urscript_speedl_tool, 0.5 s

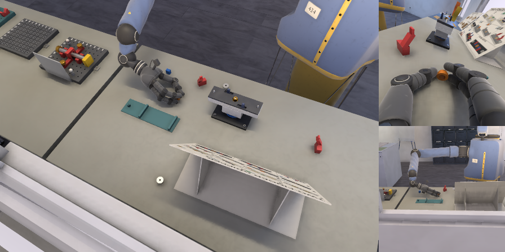R -105 874 693, 79 37 -49, -40 -29 -87, 18, tips 0 -22 176, 15 13 178, -15 24 178. Base. Camera 1746, -5 85 52, 100 6 0

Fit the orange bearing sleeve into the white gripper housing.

speedl(in_tool([0.000, 0.000, 0.000, 0.00, 0.00, 0.00]), a=5)
rq_move(237)
set_thumb([0.000, 0.007, -0.001])
set_index([0.000, -0.006, -0.001])
set_middle([0.000, -0.005, -0.001])
set_base([0.000, 0.000, 0.000])
